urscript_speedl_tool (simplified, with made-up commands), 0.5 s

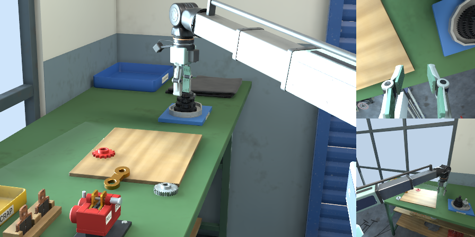R 22 390 1587, 0 100 0, 51 0 86, 42. Base. Camera 1350, 1 29 96, 100 -2 0

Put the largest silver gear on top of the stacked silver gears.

speedl(in_tool([-0.104, -0.214, 0.036, 0.00, 0.00, 0.00]), a=5)
rq_move(144)
set_base([0.000, 0.000, 0.000])
